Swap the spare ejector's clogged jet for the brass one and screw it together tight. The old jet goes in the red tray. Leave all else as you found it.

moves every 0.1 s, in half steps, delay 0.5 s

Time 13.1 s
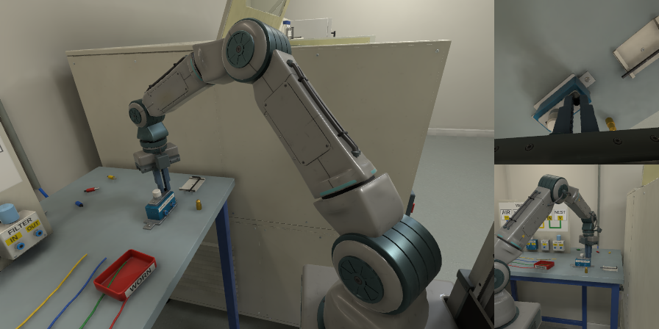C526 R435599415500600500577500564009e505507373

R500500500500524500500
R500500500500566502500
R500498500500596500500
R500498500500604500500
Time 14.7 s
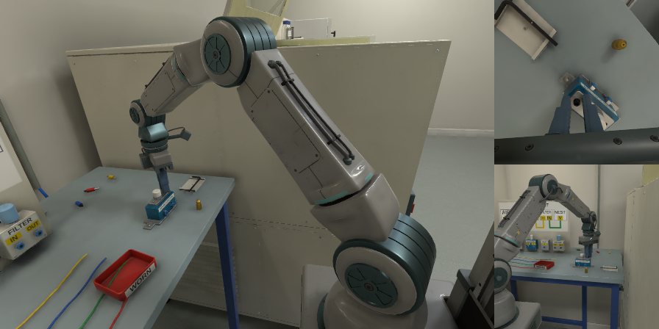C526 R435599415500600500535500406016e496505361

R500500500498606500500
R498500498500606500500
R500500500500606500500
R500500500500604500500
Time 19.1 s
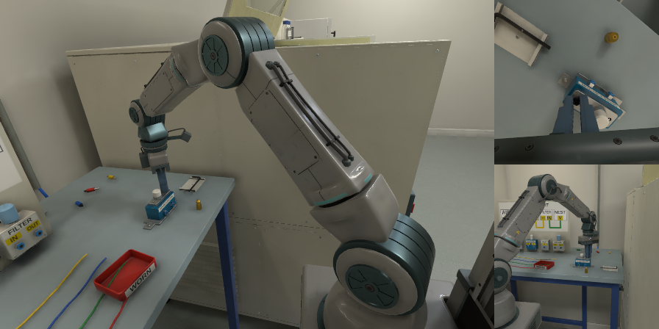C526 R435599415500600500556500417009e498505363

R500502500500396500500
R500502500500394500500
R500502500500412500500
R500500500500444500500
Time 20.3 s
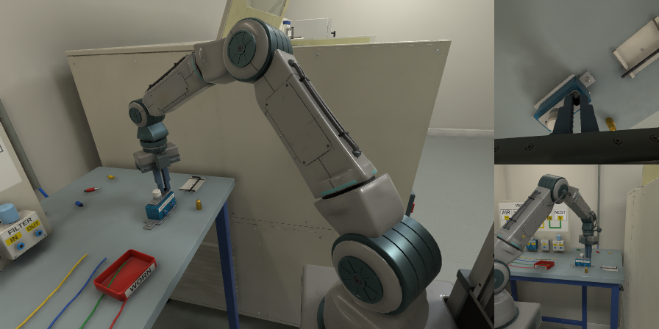C526 R435599415500600500577500564009e505507373

R500500500500524500500
R500500500500566500500
R500498500500594500500e481492474
R500498500500604500500
R500500500500606500500
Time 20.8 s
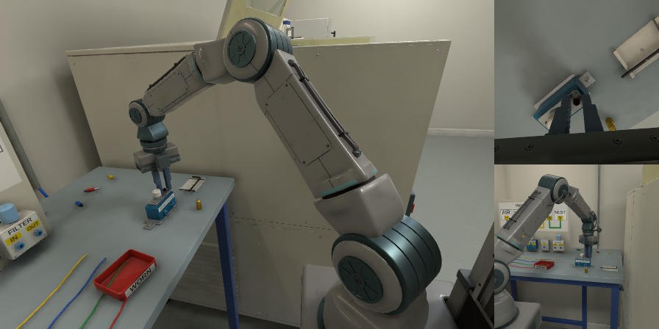C526 R435599415500600500577500564016e505507373

R500500500500606500500
R500500500500606500500
R500500500500604500500
R500500500500604500500
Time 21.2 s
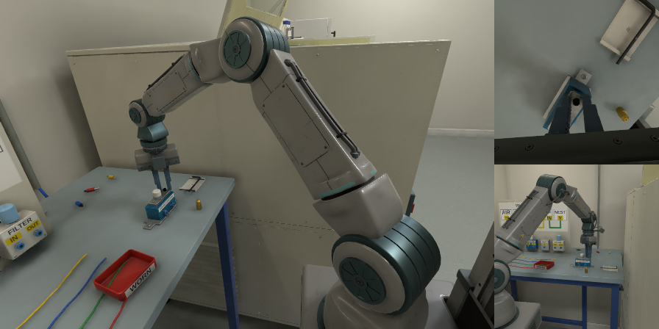C526 R435599415500600500598500518016e502506369

R500500500500606500500
R500500500500606500500
R500500500500606500500
R500500500500604500500
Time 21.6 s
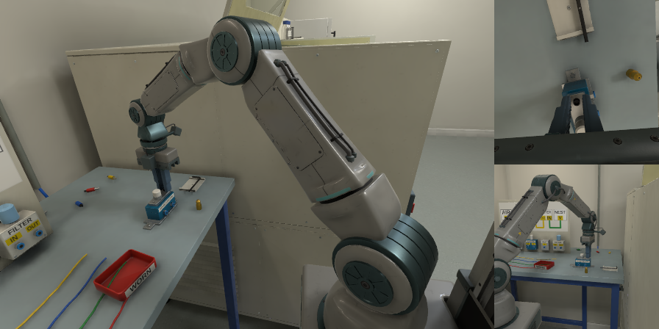C526 R435599415500600500581500442016e498505364

R500500500500604500500
R500500500500606500500
R502500500500606500500
R502500500500604500500
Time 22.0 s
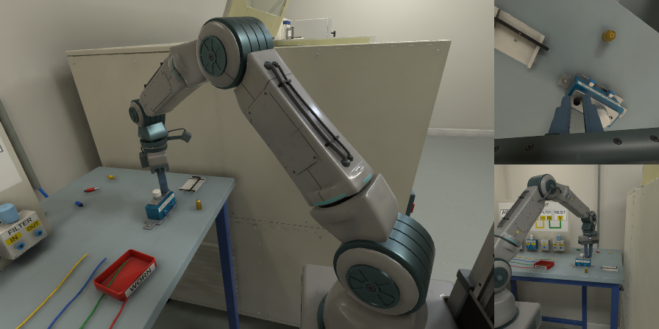C526 R435599415500600500516500401016e495505360

R500500500498604500500
R500500500498606500500
R500500500500606500500
R500500498500606500500
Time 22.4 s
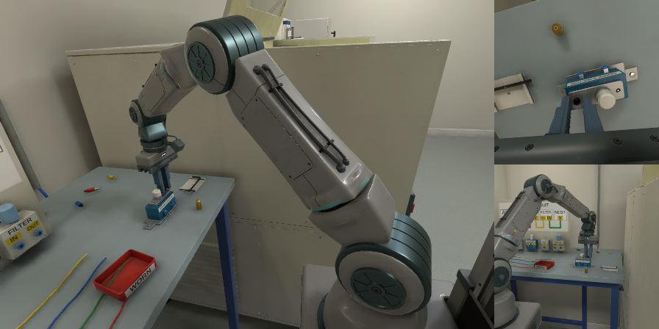C526 R435599416500600500441500419016e491506356

R500500498500606500500e474512475
R500500500500604500500
R498500500500604500500
R500500500500606500500
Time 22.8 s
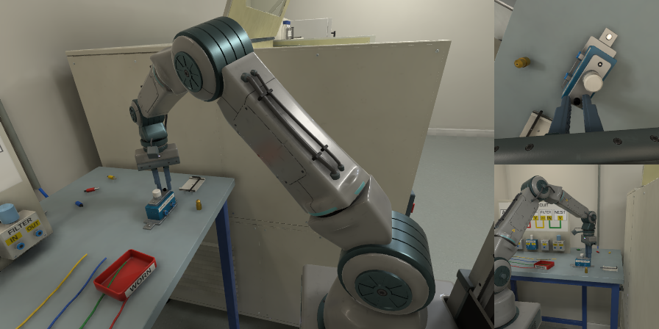C526 R435599416500600500401500485016e487507351

R500500500500606500500
R500500500500588500500
R500500500500556500500
R500500500500528500500
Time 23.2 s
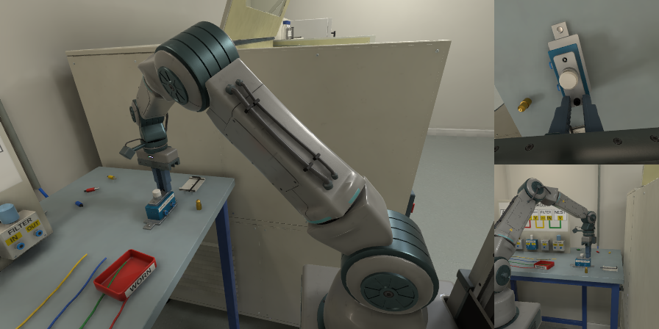C526 R435599415500600500419500559016e482510346

hold
hold
hold
R500500502500500500484
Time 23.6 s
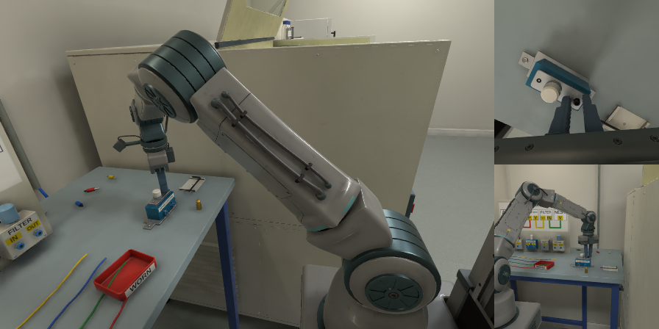C526 R435599415500600500476500597016e478512343

hold
hold
hold
R500500500500476500500
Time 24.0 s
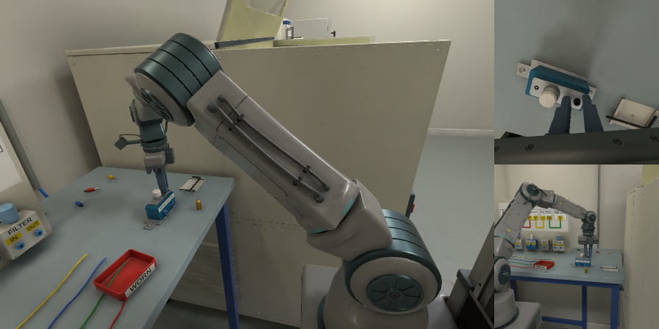C526 R435599415500600500484500599016e478512343

R500500500500434500500
R500500500500406500500
R500500500500396500500
R500500500500394500500
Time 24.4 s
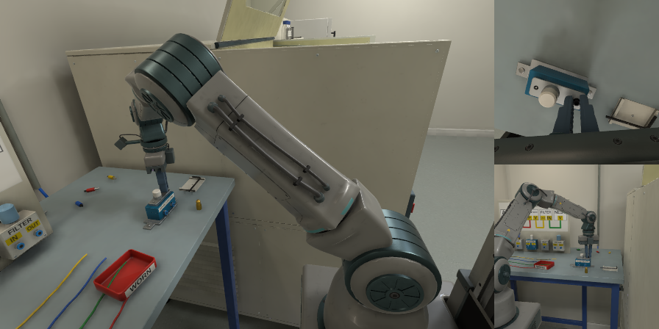C526 R435599415500600500484500599009e478513343

R500500500500394500500
R500500500500394500500
R500500500500396500500
R500500500500396500500
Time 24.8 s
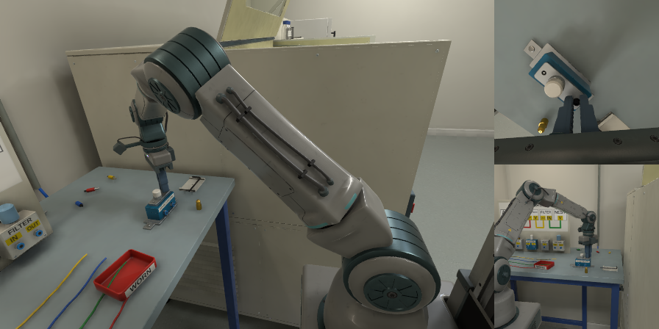C526 R435599415500600500430500571009e482510346

R500500500500394500500
R500500500500394500500
R500500500500394500500e514498518
R500500500500394500500
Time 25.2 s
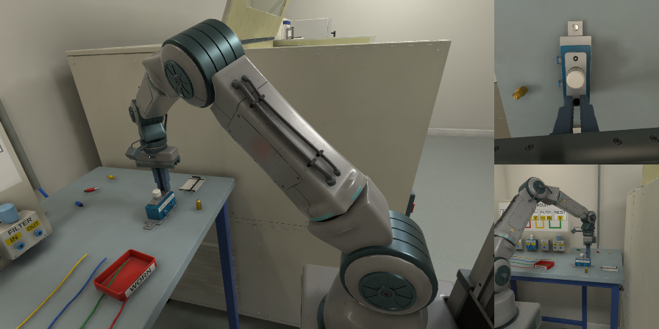C526 R435599415500600500400500500009e486507351

R500500500500396500500
R500500500500396500500
R500500500500394500500
R500500500500394500500
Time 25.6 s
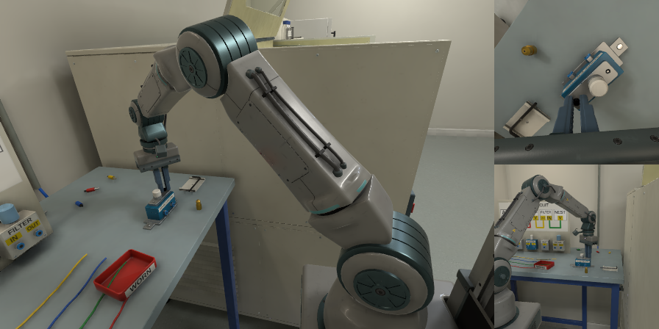C526 R435599415500600500430500429009e491506355

R500500500500396500500
R500500500500396500500
R500500500500394500500
R500500500500394500500
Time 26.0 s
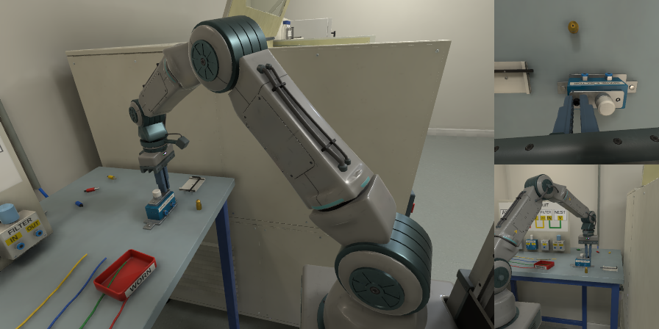C526 R435599415500600500501500400009e495505359

R500502500500394500500
R500502500500394500500
R500502500500396500500
R500502500500396500500
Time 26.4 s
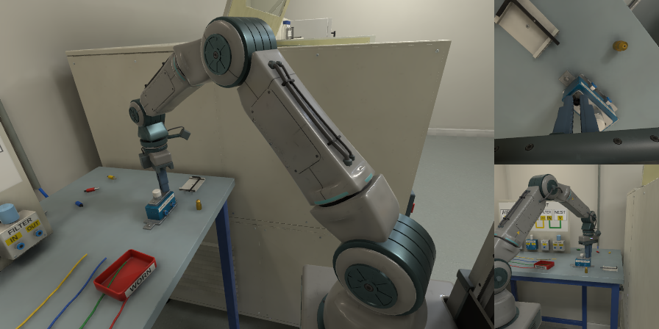C526 R435599415500600500572500430009e499505364

R500502500500394500500
R500502500500412500500
R500500500500444500500
R500500500500472500500
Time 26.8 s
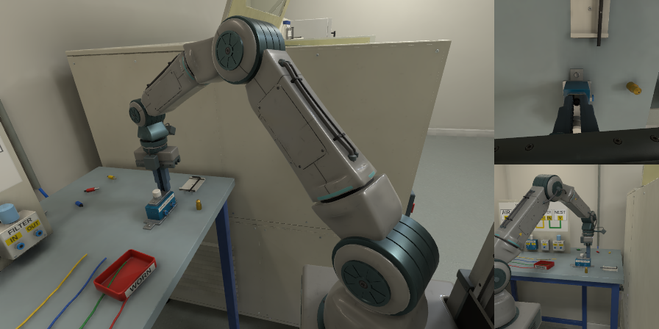C526 R435599415500600500600500502009e502506369

hold
hold
R500500500500500498510
R500500500500500498507
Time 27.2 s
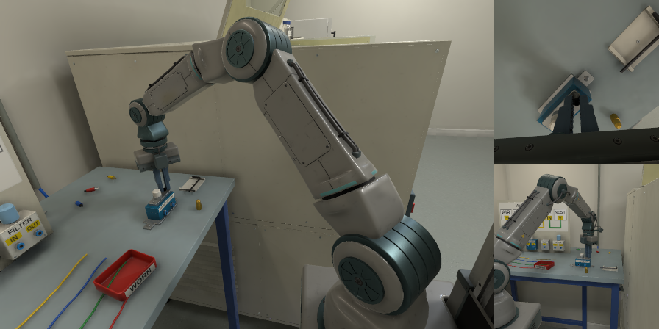C526 R435599415500600500580500560009e505507373

R500500500500500500500
hold
R502500500500508500500
R500500500500544500500
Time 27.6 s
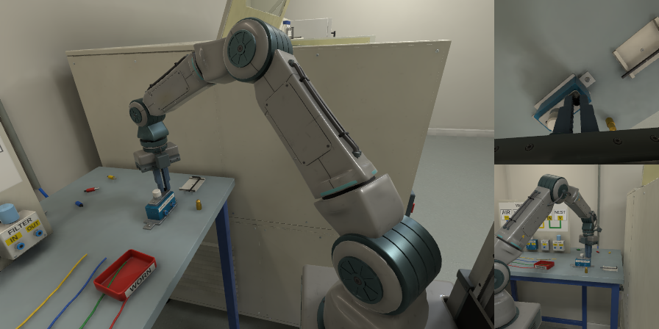C526 R435599415500600500577500564010e505507373

R500500498500582500500
R500498500500602500500
R500500500500606500500
R500500500500606500500
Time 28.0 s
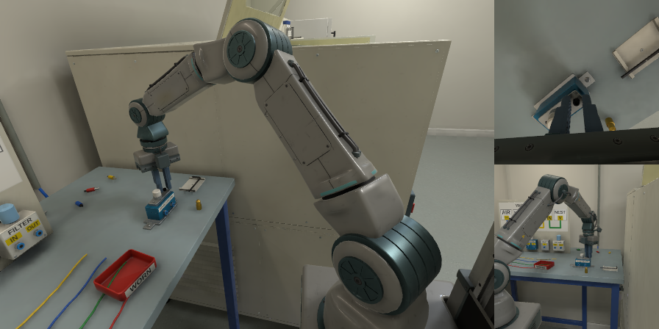C526 R435599416500600500579500562016e505507373

R500500500500604500500
R500498500500604500500
R500500500500606500500
R500500500500606500500
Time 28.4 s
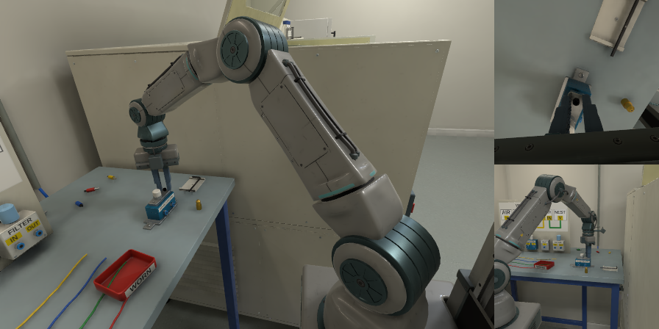C526 R435599415500600500600500497016e502506369

R500500500500606500500
R500500500500606500500e477500474
R500500500500604500500
R500500500500604500500
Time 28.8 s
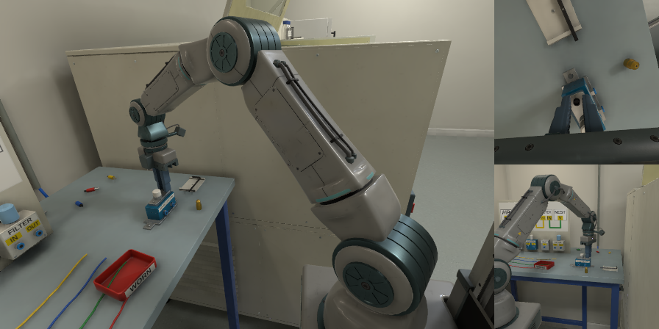C526 R435599415500600500569500427016e499505364

R502500500500606500500
R500500500498606500500
R500500500498606500500
R500500500500606500500
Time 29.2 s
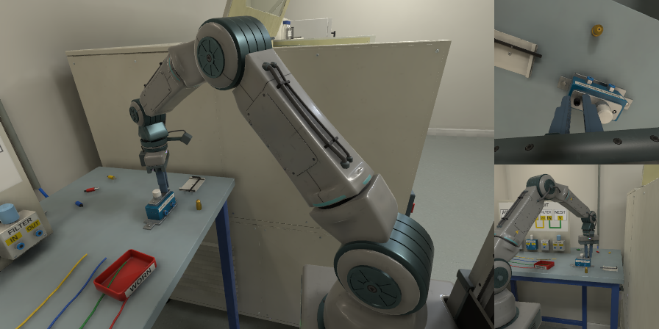C526 R435599415499600500497500400016e494505359

R500500498500604500500
R500500498500604500500
R500500500500606500500
R500500500500606500500
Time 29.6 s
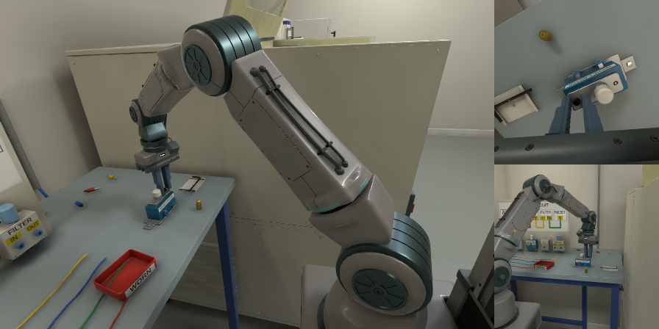C526 R435599416500600500426500432016e490506355

R500500500498604500500
R500500500498604500500
R500500502500606500500
R500500500500606500500
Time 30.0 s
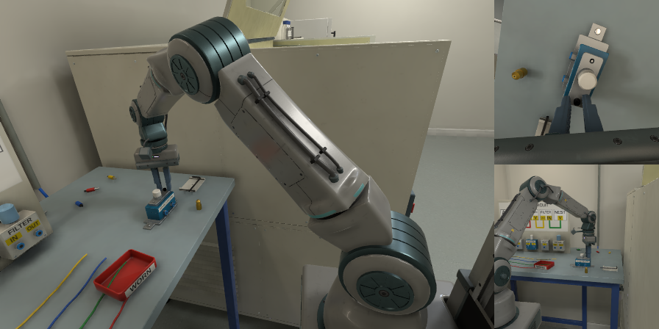C526 R435599415500600500400500505016e486507350

R500500500500600500500
R500500500500572500500e480514482
R500500500500542500500
R500500500500518500500
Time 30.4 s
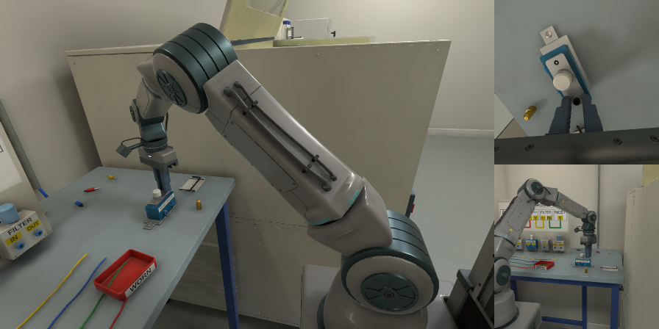C526 R435599416500600500433500574016e482510347

hold
R500500500
R498500500500500500484
R500500500
